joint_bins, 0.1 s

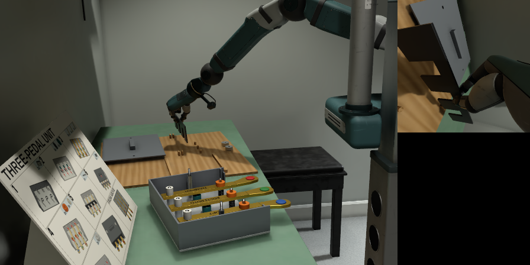R joints -57 59 73 -2 -51, 482 629 883, 60 6 -80, -10 99 0, 0, tips 15 37 124, 17 51 125, 7 45 63. Torso joints 640. Base. Camera -1076 529 1261, 96 2 -27, 1 -100 -4

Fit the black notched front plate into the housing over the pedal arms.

133 125 128 131 129 1 128 128 128 128 128 128 128 128 128 128 128 128 128
